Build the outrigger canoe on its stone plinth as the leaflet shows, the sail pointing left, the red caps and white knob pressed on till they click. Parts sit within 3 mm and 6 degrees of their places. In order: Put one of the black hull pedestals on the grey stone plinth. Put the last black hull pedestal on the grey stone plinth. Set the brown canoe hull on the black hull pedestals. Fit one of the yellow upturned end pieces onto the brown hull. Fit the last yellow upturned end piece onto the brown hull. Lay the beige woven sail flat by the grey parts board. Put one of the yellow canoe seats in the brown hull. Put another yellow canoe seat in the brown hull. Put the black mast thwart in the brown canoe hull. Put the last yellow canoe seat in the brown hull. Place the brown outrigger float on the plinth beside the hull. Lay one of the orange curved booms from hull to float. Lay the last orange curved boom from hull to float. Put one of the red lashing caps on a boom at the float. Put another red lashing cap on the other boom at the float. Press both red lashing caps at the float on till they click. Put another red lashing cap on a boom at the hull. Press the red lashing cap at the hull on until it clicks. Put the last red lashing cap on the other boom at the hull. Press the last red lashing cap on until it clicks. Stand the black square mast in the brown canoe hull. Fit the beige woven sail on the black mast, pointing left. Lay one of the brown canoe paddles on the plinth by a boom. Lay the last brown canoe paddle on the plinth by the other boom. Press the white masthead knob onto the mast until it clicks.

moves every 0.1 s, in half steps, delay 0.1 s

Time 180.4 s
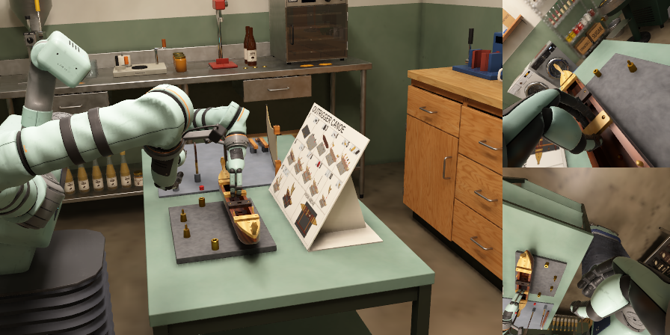C519 R464580482511520597459590486020t513523605i520555605m505556605e396564437 L482636594496600499484500599021t512479605i520445606m506445605e425604660

Lt500502500
hold
hold
hold
L498494501
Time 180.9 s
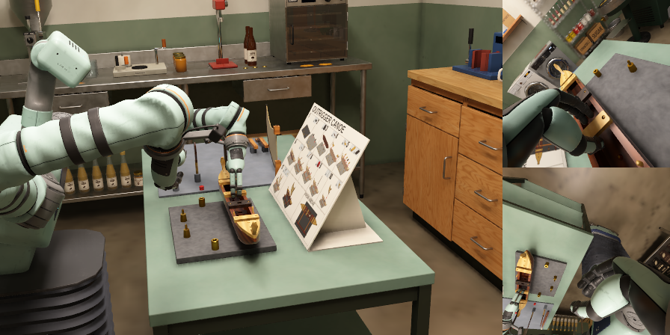C519 R464580482511520597459590486020t513523605i520555605m505556605e396564437 L482636594496600499484500599030t512482605i520439606m506439605e425604660

L498482501i500501500
L495466503500498500500t500501500i500499500m500499500
L491444510500490500500t500502500m500498500
L485428523500480500500
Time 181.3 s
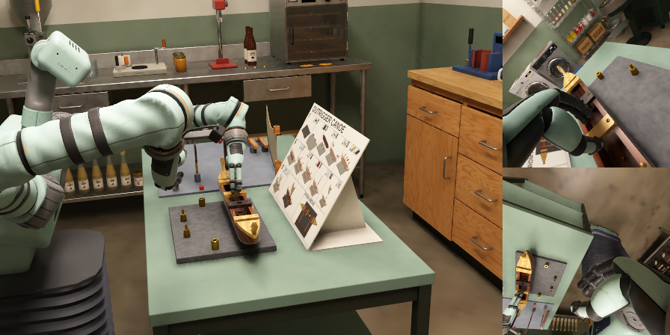C519 R465580482511520597459590486020t513523605i520555605m505556605e396564437 L482631594496600499482500598031t512483605i520439606m506439605e425602661

L470430543500474500500
L457442564500472500500
L451456579500470500500
L447470584502468501500e426470565
